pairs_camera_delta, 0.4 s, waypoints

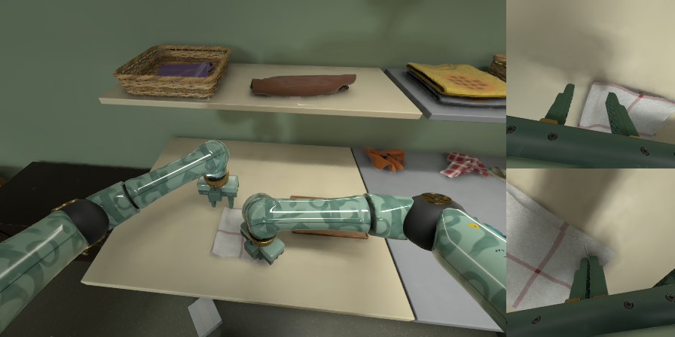R 21 241 560, 0 70 72, 68 53 -51, 2. L -99 115 645, 1 69 72, 99 7 -8, 47. Base. Head 6 46. Camera 1406, 0 -70 -72

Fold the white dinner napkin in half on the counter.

R: position x=+2 y=+2 z=-1 grip=+6 | base forward=+0 left=+0 turn_left=+0.0
